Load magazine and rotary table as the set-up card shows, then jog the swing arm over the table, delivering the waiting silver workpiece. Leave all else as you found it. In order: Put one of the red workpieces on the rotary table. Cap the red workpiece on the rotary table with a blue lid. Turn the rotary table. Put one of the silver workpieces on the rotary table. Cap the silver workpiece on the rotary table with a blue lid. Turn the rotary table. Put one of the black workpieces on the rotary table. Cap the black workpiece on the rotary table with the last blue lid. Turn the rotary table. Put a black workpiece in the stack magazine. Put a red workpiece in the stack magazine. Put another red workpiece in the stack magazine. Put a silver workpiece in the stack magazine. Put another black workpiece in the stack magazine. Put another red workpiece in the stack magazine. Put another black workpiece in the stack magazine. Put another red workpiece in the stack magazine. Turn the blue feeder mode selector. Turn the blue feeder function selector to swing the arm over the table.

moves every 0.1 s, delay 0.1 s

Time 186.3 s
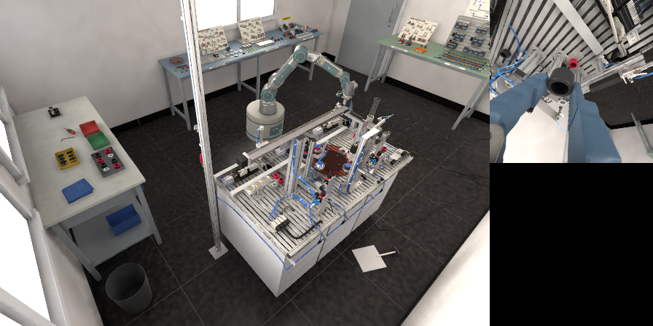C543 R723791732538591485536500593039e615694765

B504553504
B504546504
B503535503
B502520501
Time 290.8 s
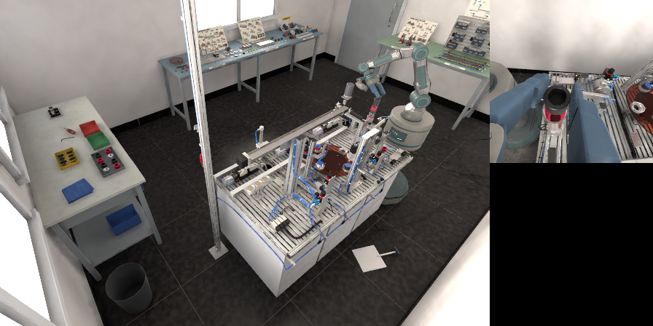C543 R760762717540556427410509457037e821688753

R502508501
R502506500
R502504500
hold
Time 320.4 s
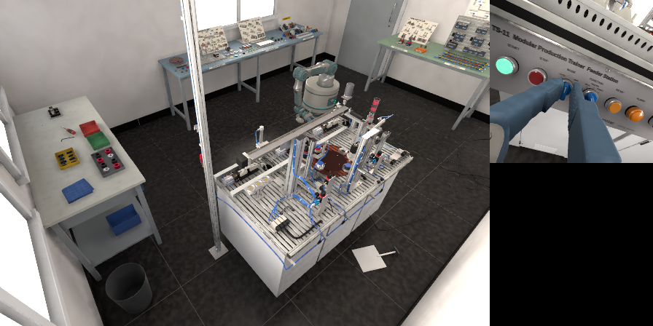C543 R677882793557529423420499440015e630769836

R509502500517506478500
R509501500517505477500
R509501500517505477500
R509500499516506477500
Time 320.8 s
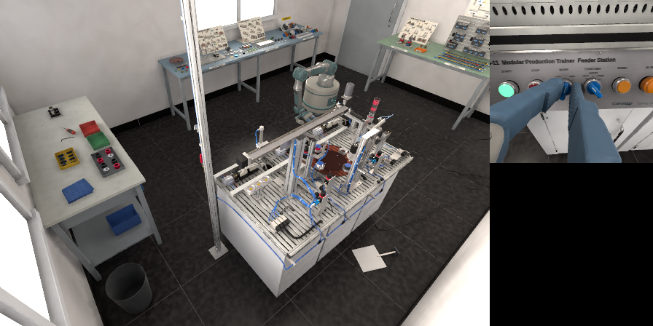C543 R677883793557530424420539455015e630769836

R509500499515505479500
R509499499512504482500
R509498498509502486500
R508498498505501490510
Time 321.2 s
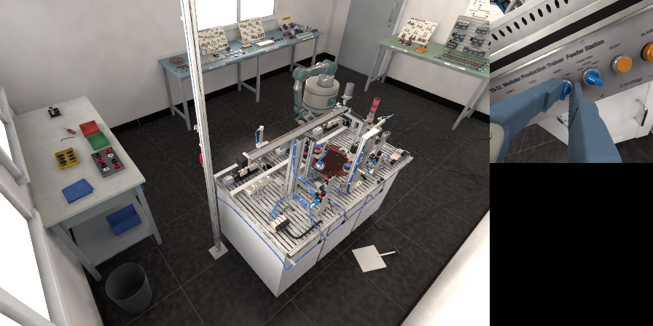C543 R677884794557531424429565473015e630769836

R508497498502499494504
hold
hold
hold
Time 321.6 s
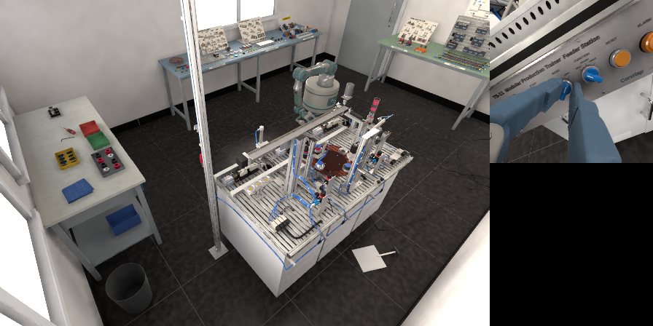C543 R677884794557531424431568475017e630769836

hold
hold
R504497501
R499496505
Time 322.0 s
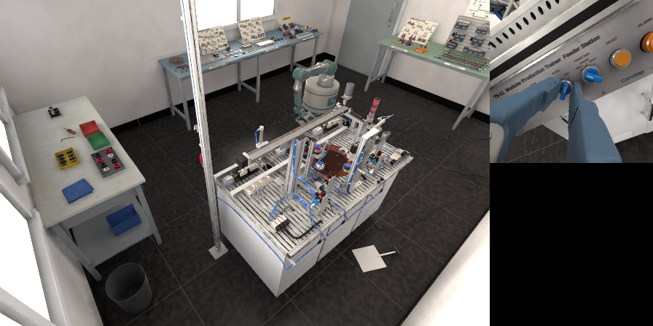C543 R677884794558530425431568474019e630770836

R495494510
R492493513
R493495510
hold
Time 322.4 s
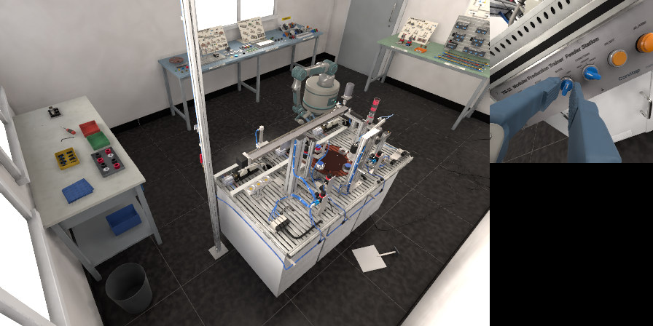C543 R675882798559529425432569473019e627769840

hold
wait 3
R500499501
hold
R500499501
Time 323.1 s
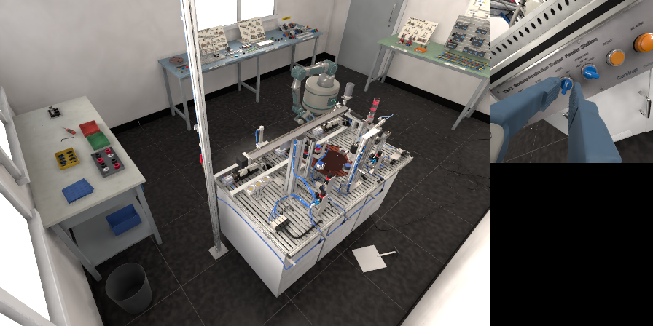C543 R674882798559529425432569473019e627769841

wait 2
R499498500496498505504
R497498498492496510500
R496497496488494516500
R495496495484492521500
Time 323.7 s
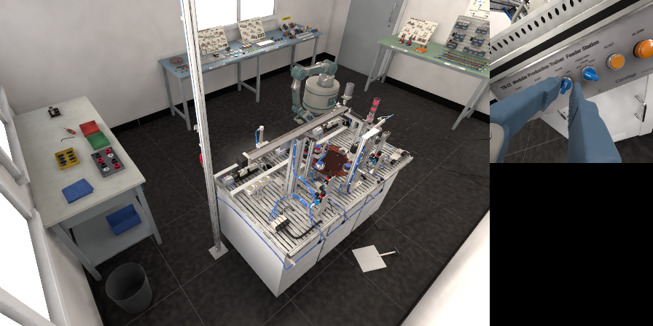C543 R673882797560529425427559465023e627768840

R494496494480491526500
R493496494477489529500
R493495493476488530500
R492495493476489531500
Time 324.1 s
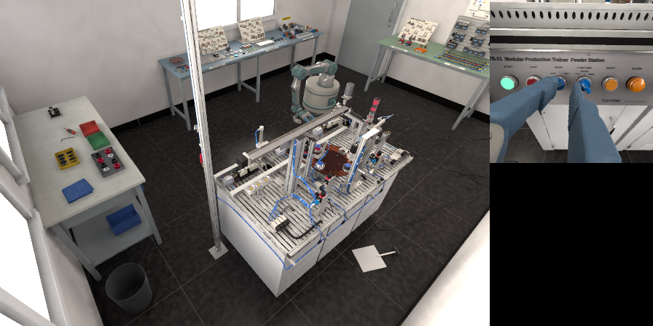C543 R670881794559529425420512441023e628766840

R493496493476489531500
R493496493476489529500
R494496494479490526500
R495496495483492522500
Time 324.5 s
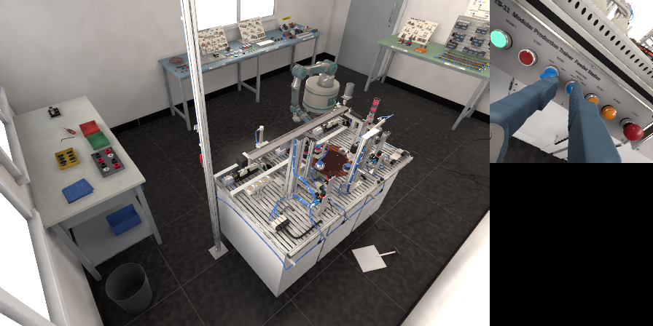C543 R667879790559529425438456435023e628765839

R498497495487494517500
R500499495491496511500
R503501494495498506500
R505502493
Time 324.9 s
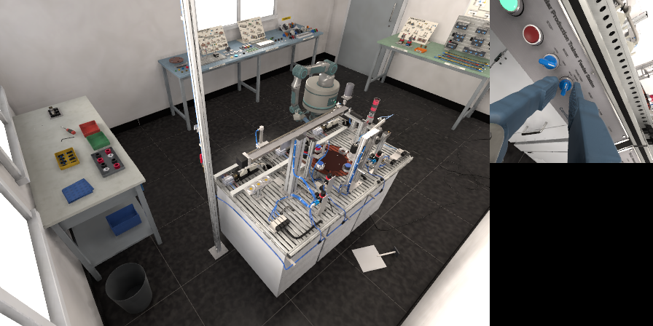C543 R666879788559529425456433440023e629765838

R506502495
R505501497
R503501498
R503501498500500500500
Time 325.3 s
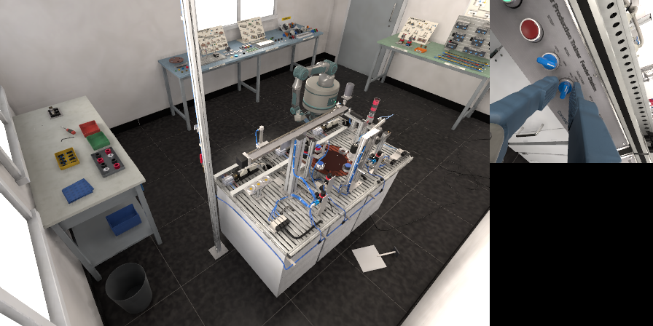C543 R668880786559529425457432440023e631766836

R504502498
R505502497500500500477
R506503497
hold
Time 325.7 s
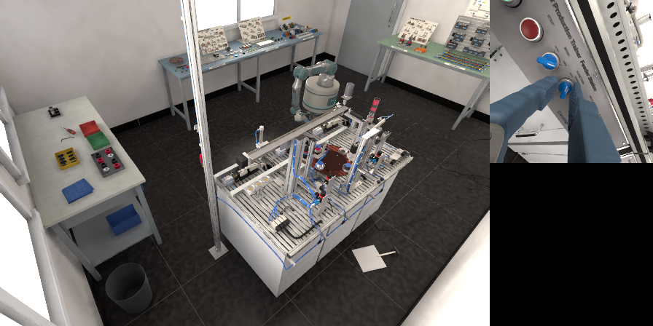C543 R668880786559529424457432441023e631766836

hold
hold
hold
hold
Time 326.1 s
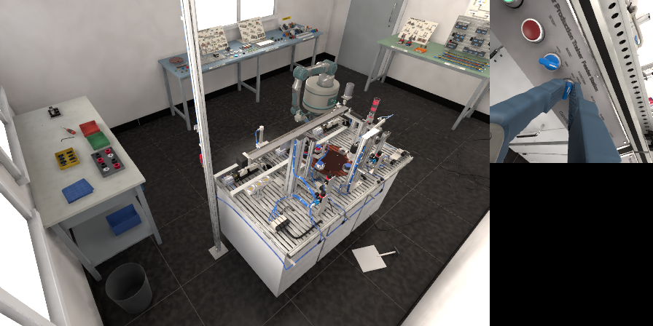C543 R669881786558528424456432441011e630767836

hold
R503499494501499500500
R503499493504501496500
R503499493507503491500
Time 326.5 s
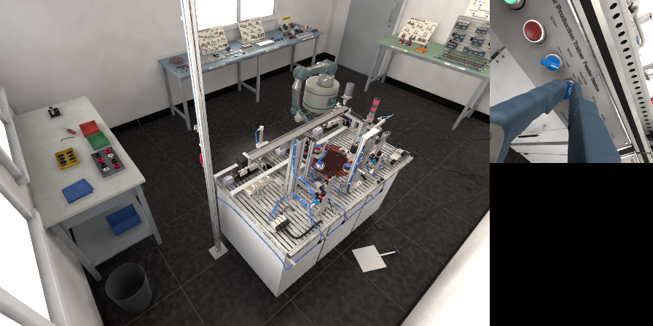C543 R669881787559529425455434440009e631767836

R503500493512505485500
R502500493515507480500
R502500493517508477500
R502501493517508477500
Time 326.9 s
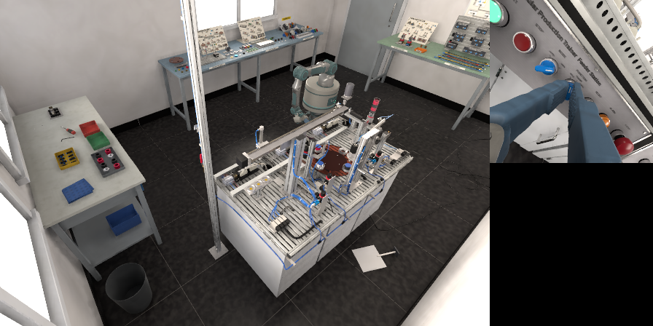C543 R669881787559530425436460434007e630767836

R502501493516508478500
R502501493514507481500
R502501493511505485500
R502501493507503490500
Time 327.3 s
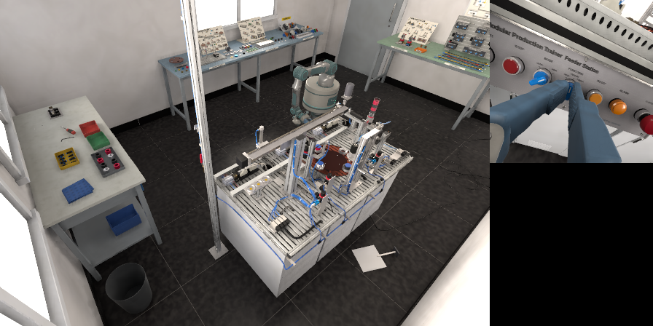C543 R668882787559530425422497438007e630768836

R502501493503502495500
hold
hold
R502501493503501495500
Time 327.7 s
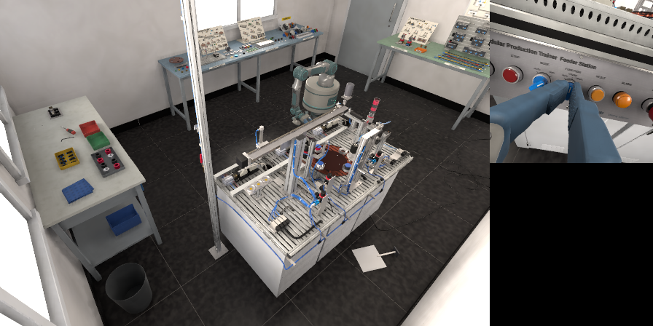C543 R668882787559530425420505440007e630768836

R502501493507503490500
R502501494510505486500
R502502494513507482500
R503502494515508479500
